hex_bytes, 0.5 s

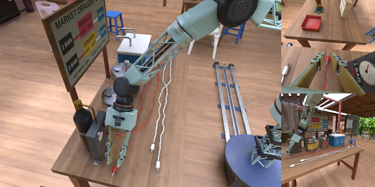R -109 771 390, -16 82 -55, -96 0 29, 33. Camera 851, 1 68 73, 100 -1 0

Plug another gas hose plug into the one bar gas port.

6BD8049CD8147F97E7CF4
